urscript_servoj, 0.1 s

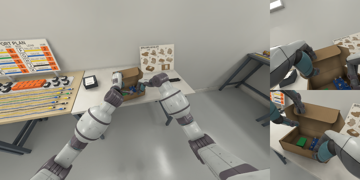R joints 42 23 -18 106 42 -77 21, 708 -103 915, -8 36 -93, 97 24 2, 0, tips 20 48 153, 26 64 154, 6 66 153. L joints 41 22 -39 119 -24 -60 66, 744 24 1030, 70 -20 -68, -71 -19 -67, 40, tips 21 -27 153, 30 -88 154, 6 -88 153. Torso joints 509. Base. Head -7 45. Camera 174 -10 1483, 70 -9 -71, -12 -99 0
servoj([0.7276, 0.4055, -0.3149, 1.8580, 0.7291, -1.3471, 0.3634]) # right
rq_move(255) # right
set_thumb([0.020, 0.048, 0.153]) # right
set_index([0.026, 0.064, 0.154]) # right
set_middle([0.006, 0.066, 0.153]) # right
servoj([0.7134, 0.3784, -0.6724, 2.0721, -0.4267, -1.0467, 1.1530]) # left
rq_move(169) # left
set_thumb([0.021, -0.027, 0.153]) # left
set_index([0.030, -0.088, 0.154]) # left
set_middle([0.006, -0.088, 0.153]) # left
set_torso([0.509])
set_base([0.000, 0.000, 0.0000])
set_head([-0.1210, 0.7860])

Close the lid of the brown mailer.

servoj([0.7244, 0.4034, -0.3191, 1.8469, 0.7248, -1.3416, 0.3587]) # right
set_thumb([0.025, 0.078, 0.140]) # right
set_index([0.029, 0.044, 0.145]) # right
set_middle([0.007, 0.057, 0.149]) # right
servoj([0.7391, 0.3656, -0.6666, 2.1404, -0.3574, -1.1546, 1.1002]) # left
rq_move(152) # left
set_thumb([0.021, -0.023, 0.153]) # left
set_index([0.030, -0.092, 0.154]) # left
set_middle([0.005, -0.095, 0.154]) # left
set_torso([0.508])
set_base([0.000, 0.000, 0.0001])
